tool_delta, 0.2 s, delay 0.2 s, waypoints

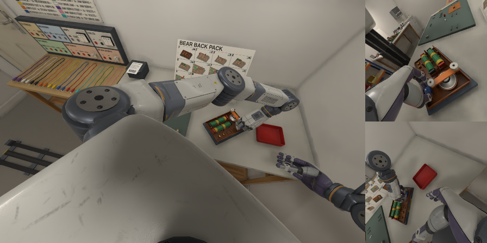R 381 484 101, -74 41 53, 66 60 45, 96, tips 15 -12 123, 21 106 124, 4 106 125, -13 107 122, -28 104 102. L 322 594 310, -5 100 3, 92 3 38, 15, tips 15 -32 124, 23 -62 125, 6 -62 125, -10 -43 56, -22 -41 51. Base. Head 47 60. Camera 630, 0 87 49, 100 0 0

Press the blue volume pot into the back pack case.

R500500501t500500500i500500500r500500500l500500500 L499500511500499499486t501482494i499510497m500509497r500501500l500500500 B500500500
